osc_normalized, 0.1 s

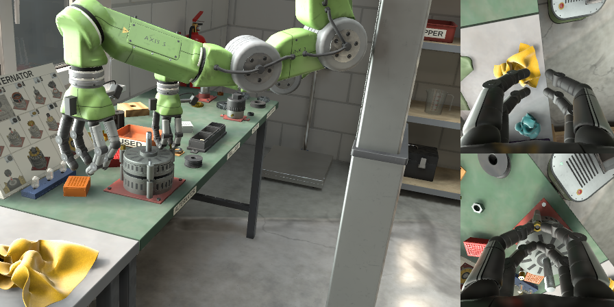R 453 -62 116, -1 0 -100, -74 67 0, 8, tips 19 -11 146, 18 13 146, -18 4 146, -18 -7 146. L 394 412 240, 0 0 -100, -99 17 0, 23, tips 18 20 147, 18 -20 147, -18 -19 147, -18 19 147. Base. Camera -106 1170 614, 27 -90 -36, -95 -31 8

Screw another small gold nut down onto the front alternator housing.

[0.008, -0.022, -0.001, 0.001, 0.001, -0.338, 1.00, 0.000, 0.000, 0.000, 0.000, 0.000, 0.000, 0.000, 0.000, 0.000, 0.000, 0.000, 0.000, 0.000, 0.000, 0.000, 0.000, 0.000, 0.000, 0.63, 0.000, 0.000, 0.000, 0.000, 0.000, 0.000, 0.000, 0.000, 0.000, 0.000, 0.000, 0.000, 0.000, 0.000, 0.000]
